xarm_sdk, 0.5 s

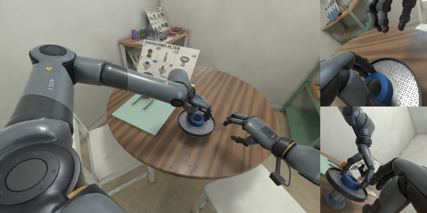R 532 -12 132, 34 57 -75, 37 65 67, 41, tips 17 18 123, 26 76 124, 6 76 124, -13 40 67. L 562 126 93, 0 1 -100, -69 73 0, 59, tips 16 -8 124, 27 -84 125, 6 -83 124, -13 -42 57. Base. Head 32 41. Camera 119 44 528, 64 40 -65, 53 -85 0
right.set_servo_cartesian([532.4, -12.4, 132.3, 138.3, 0.4, 150.2])
right.set_gripper_position(364)
right.move_thumb(16.6, 18.2, 123.1)
right.move_index(26.2, 75.7, 124.4)
right.move_middle(5.6, 76.0, 124.5)
right.move_ring(-13.1, 40.3, 66.6)
left.set_servo_cartesian([562.1, 125.5, 93.4, 179.9, 0.4, -136.5])
left.set_gripper_position(525)
left.move_thumb(15.9, -7.7, 123.5)
left.move_index(26.9, -83.5, 124.7)
left.move_middle(5.6, -83.5, 124.2)
left.move_ring(-13.5, -41.9, 57.2)
base.move(0.0, 0.0, 0.0)
head.move(32.2, 41.0)

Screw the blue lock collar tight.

right.set_servo_cartesian([536.7, 13.4, 110.8, 133.5, 0.3, 165.2])
right.set_gripper_position(367)
right.move_thumb(16.6, 18.0, 123.1)
right.move_index(25.9, 75.9, 124.4)
right.move_middle(5.6, 76.3, 124.7)
right.move_ring(-13.1, 40.3, 66.4)
left.set_servo_cartesian([562.7, 126.2, 86.3, 179.7, -0.2, -184.4])
left.set_gripper_position(395)
left.move_thumb(19.2, -43.8, 117.3)
left.move_index(25.0, -64.3, 122.7)
left.move_middle(5.6, -65.2, 120.4)
left.move_ring(-13.3, -41.5, 57.3)
